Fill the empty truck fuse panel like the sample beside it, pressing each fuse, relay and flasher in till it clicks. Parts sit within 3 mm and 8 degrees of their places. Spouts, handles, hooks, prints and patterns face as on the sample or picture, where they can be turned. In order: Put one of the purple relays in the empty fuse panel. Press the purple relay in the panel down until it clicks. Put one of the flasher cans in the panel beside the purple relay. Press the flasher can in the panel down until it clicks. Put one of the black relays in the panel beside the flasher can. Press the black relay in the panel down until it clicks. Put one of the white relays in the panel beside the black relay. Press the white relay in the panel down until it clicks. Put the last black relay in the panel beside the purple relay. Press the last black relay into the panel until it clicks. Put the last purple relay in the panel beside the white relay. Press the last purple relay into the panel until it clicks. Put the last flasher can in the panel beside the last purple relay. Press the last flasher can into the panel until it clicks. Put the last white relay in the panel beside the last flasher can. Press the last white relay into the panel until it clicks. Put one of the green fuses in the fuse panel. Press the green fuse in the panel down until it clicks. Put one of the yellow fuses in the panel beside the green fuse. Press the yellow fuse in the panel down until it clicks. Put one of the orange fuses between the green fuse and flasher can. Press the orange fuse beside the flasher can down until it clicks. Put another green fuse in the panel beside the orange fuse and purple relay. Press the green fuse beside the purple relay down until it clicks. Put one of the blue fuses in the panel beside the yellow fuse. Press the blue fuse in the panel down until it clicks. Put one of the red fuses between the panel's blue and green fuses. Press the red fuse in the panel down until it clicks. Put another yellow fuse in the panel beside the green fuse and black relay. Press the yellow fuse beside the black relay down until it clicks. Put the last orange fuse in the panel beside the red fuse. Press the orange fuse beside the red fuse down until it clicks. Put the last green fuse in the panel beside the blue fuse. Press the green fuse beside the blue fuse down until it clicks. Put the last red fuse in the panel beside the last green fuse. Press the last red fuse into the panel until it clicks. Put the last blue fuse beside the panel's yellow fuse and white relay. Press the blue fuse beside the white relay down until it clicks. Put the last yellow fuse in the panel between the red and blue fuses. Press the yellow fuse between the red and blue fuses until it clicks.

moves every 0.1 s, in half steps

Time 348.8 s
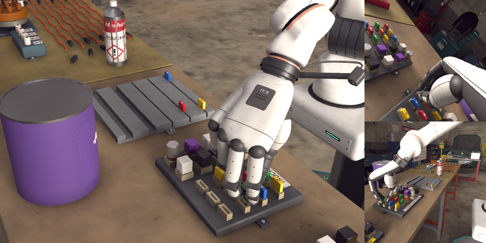C531 R533623397494600501442497418000t524559675i534574677m508575677r485561579l469559572e601513506

R500502504504500502500
R501502503505502503500
R501502503505502503500
R501502503505500503500
R502502501507500504500
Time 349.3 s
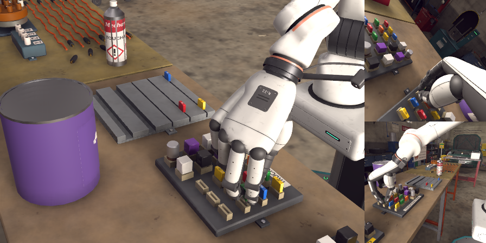C531 R532623398492600505442499419000t524559675i534574677m508575677r485561579l469559572e601513505

R502502501507500504500
R501504503
R500506504
R500508504
hold
